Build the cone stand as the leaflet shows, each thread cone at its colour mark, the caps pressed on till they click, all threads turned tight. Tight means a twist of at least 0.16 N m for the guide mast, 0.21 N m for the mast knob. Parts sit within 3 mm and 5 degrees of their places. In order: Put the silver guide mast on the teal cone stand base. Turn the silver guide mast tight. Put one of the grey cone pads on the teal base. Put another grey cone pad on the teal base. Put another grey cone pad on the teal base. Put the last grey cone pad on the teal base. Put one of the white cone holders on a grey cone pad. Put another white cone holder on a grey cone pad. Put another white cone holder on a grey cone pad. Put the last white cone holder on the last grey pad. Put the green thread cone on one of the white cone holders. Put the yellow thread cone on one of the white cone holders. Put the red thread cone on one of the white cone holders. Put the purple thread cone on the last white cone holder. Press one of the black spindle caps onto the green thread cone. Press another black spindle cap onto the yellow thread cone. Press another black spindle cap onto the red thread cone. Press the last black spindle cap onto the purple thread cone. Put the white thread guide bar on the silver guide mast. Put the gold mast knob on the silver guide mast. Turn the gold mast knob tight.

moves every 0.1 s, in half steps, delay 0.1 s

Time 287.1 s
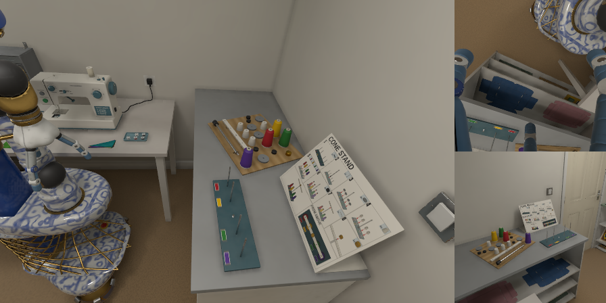C541 R388617361500600500497500600142t500418647i571541647m429541647e331594402

hold
R500498500
R500490500e500490500
R500482500e500480500
R500474500e499472501
R500464500e500464500
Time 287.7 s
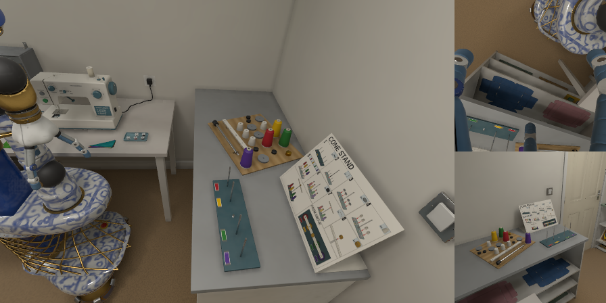C541 R388614361500600500497500600142t500418647i571541647m429541647e331591402

R500456500e501458499
R500450500e504456498
R500448500e504458498
R500450500e504458498
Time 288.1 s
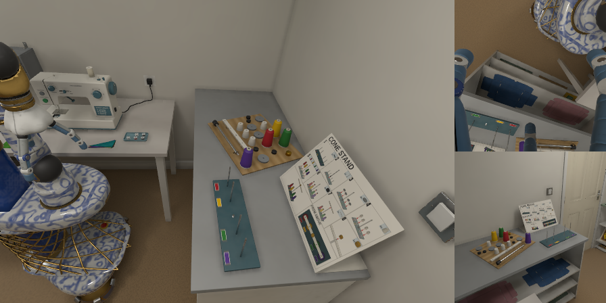C541 R388604361500600500497500600142t500418647i571541647m429541647e331582402

R500456500e503458500
R500462500e499458501
R500462500e497458500
R499458499e500458500
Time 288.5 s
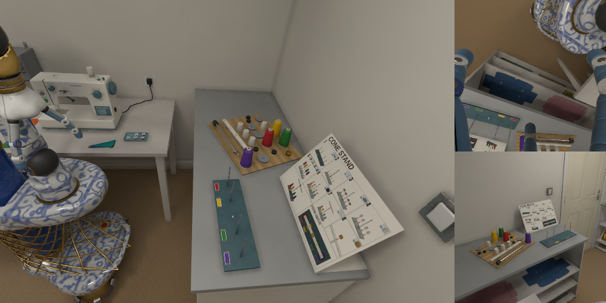C541 R388595361500600500497500600142t500418647i571541647m429541647e332573402

R500458500e500458500
R500458500e500458500
R500458500e500458500
R500456500e501458499
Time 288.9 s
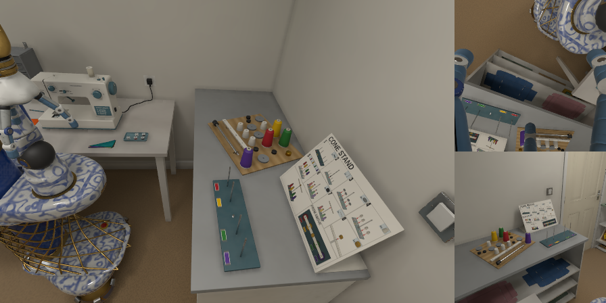C541 R388586361500600500497500600142t500418647i571541647m429541647e332564402

R500460500e500460500
R500462500e500460500
R500462500e499460501
R500458500e500458500
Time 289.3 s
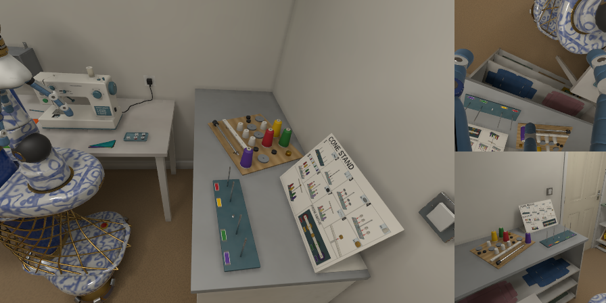C541 R388577361500600500497500600142t500418647i571541647m429541647e332555402

R500458500e500458500
R500458500e500458500
R500458500e500458500
R500458500e500458500
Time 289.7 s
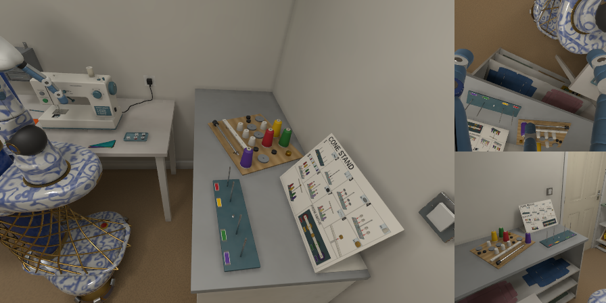C541 R388568361500600500497500600142t500418647i571541647m429541647e332546402

R500458500e500458500
R500458500e499458499
R500458500e500458500
R500460500e500458500
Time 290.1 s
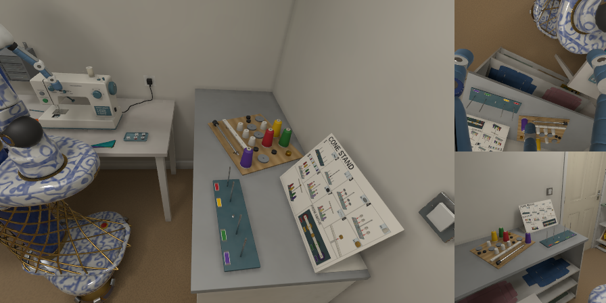C541 R388559361500600500497500600142t500418647i571541647m429541647e332537402

R500462500e497458500
R500468500e494458500
R501476499e496466502
R501486499e499480501
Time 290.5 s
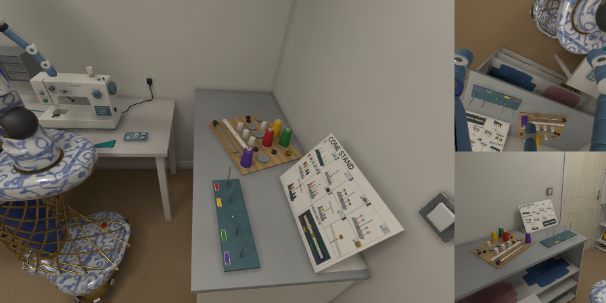C541 R388551361500600500497500600142t500418647i571541647m429541647e331528402

R500494500
hold
hold
hold
R504496504t500504500i497498500m503498500
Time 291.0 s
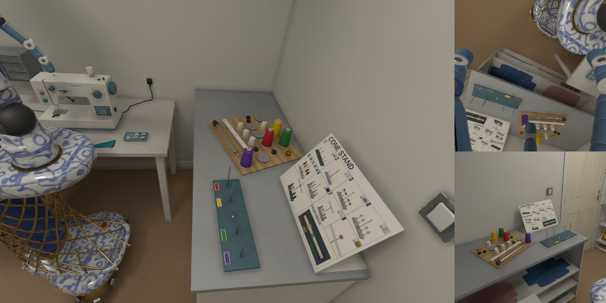C541 R388550361500600500497500600142t500418647i571541647m429541647e331528402

R512498511t500509500i492495500m508495500
R523522522500502500500t500512500i490494500m510494500
R533548532t500510500i491495500m509495500
R536562537500502497500t500507500i491495500m509495500
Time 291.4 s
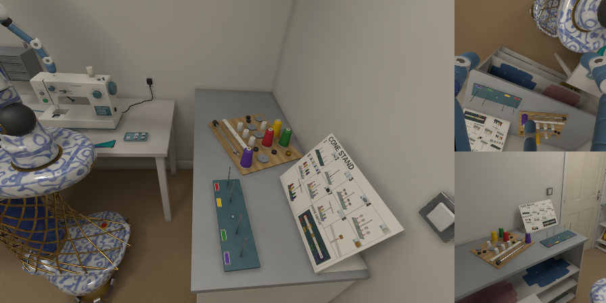C541 R392554364500600500498500600125t500429647i561535647m439535647e330528403

R535566542500502497500t500505500i491495500m509495500
R531566546t500505500i491495500m509495500
R530566550500502500500t500506500i491495500m509495500
R525564552501504499500t500507500i491495500m509495500
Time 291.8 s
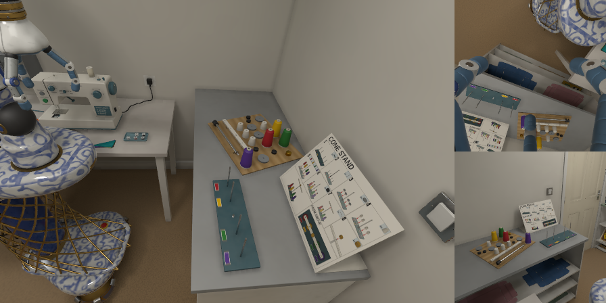C541 R399568373500600499499501600104t500437647i551529647m449529647e327528404

R523564555501504499500t500508500i490495500m510494500
R520562557t500508500i490494500m510494500
R520562560503502500500t500508500i490494500m510494500
R517560560503504500500t500508500i490494500m511494500
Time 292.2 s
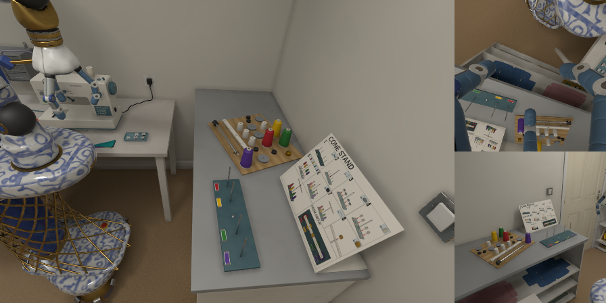C541 R404582385500600499501501600080t500447647i539523647m461522647e326528405

R514560560t500508500i489494500m511494500
R514558563503502500500t500511500i494496500m506496500
R513558565503502500500t500512499i495497499m505497499
R513558565501502501500t500513499i496498499m504498499
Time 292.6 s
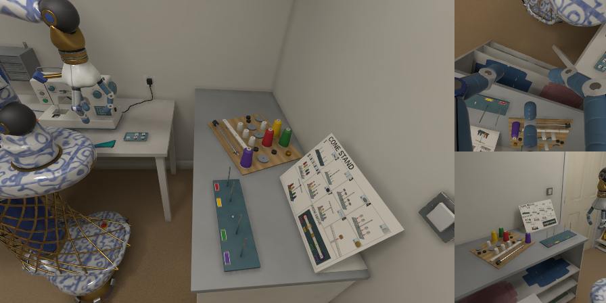C541 R408596399499600501503499600055t500459647i529516647m472516647e328528405

R512556563501502501500t500503499i494497498m506497498
R512556563504504501500t500512496i480489492m519489492
R512556566t500504501i500500501m500500501
R510558568504502501500t500502501
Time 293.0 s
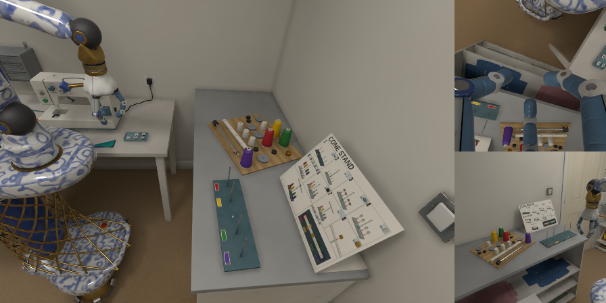C541 R410608413498600502506498600028t500471644i516510643m484509643e334528405

R510558568504502501500t500499502
R510556565504504501500i504502501m496502501
R510554565504504501500
R509556566504502501500
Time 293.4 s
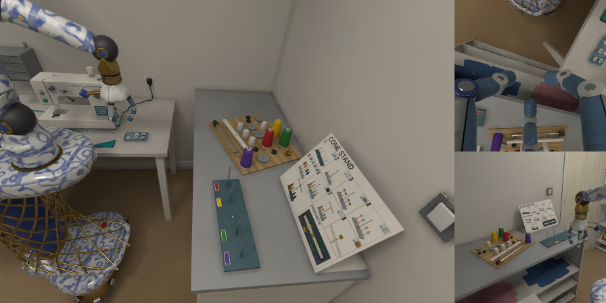C541 R413621427496600504508496600041t500471647i525514647m475514647e343528407

R512556566504502501500
R510556568506504503500
R510556568506504503500
R512556566506502503500
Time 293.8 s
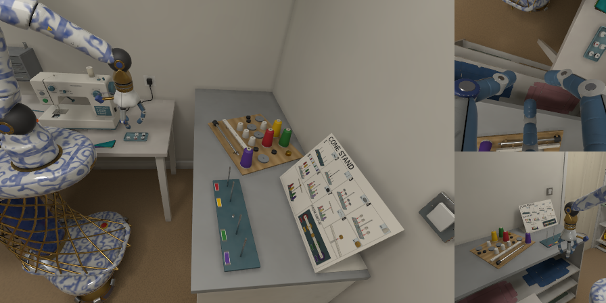C541 R415633442494600507510494599042t500471647i525514647m475514647e356531410

R510556568506502503500
R510556568507502504500
R512554566507502504500
R512554566507504504500
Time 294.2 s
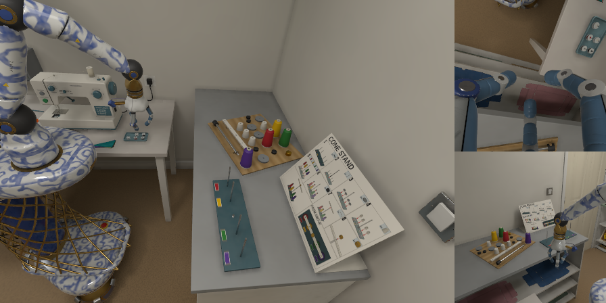C541 R417646457491599510512491599042t500471647i525514647m475514647e369536416

R510556568507504504500
R510556568507502504500
R512554566509502505500
R510546556509502505500
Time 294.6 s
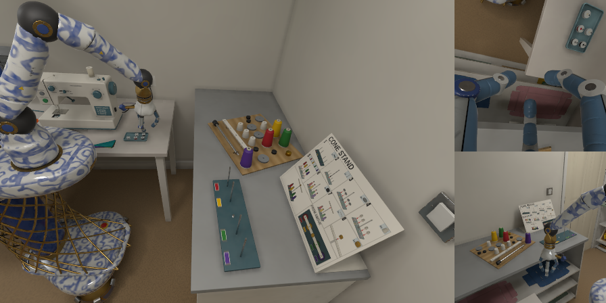C541 R419658471487598514514488598042t500471647i525514647m475514647e381544423

R508538544506502503500
R506520525504502501500
R503506508
hold
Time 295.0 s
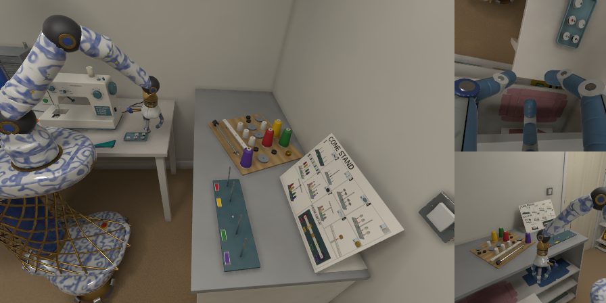C541 R421664479485597518516485598042t500471647i525514647m475514647e386549426

hold
hold
hold
B501500500
B504500500
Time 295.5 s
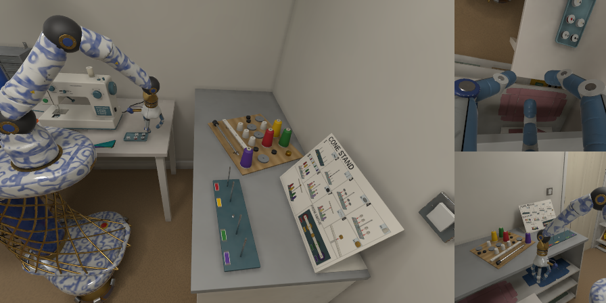C541 R421664479485597518516484597042t500471647i525514647m475514647e386549426

B509500501
B514500502
B519500502
B523499502
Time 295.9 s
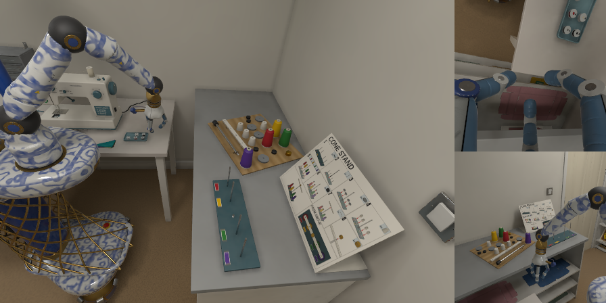C541 R426664480485597518515484598042t500471647i525514647m475514647e392549427

B527499503
B531500503
B535500504
B538499504
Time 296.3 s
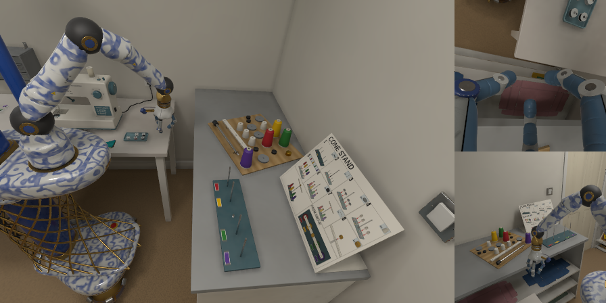C541 R438664481485597518514484598042t500471647i525514647m475514647e405549428

B540499504
B542500504
B544500505
B546499505
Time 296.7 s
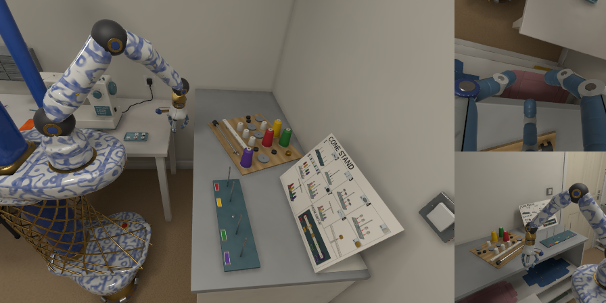C541 R455664483484597518513484598042t500471647i525514647m475514647e422549429

B546499505
B546499504
B546500504
B545500505
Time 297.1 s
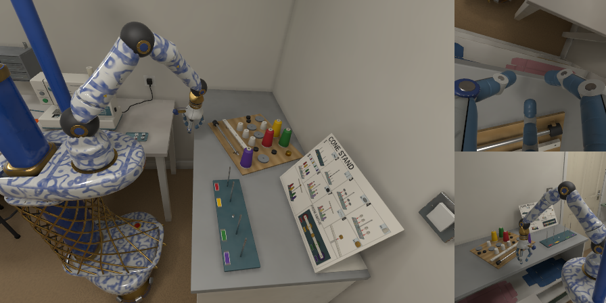C541 R474664485484597518512484598042t500471647i525514647m475514647e442549431

B543499505
B542499504
B539500504
B536500504
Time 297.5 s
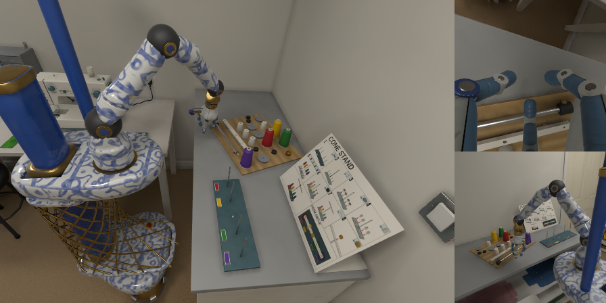C541 R491664488484597517511484598042t500471647i525514647m475514647e460549433

B532499503
B529499503
B525500503
B521500502
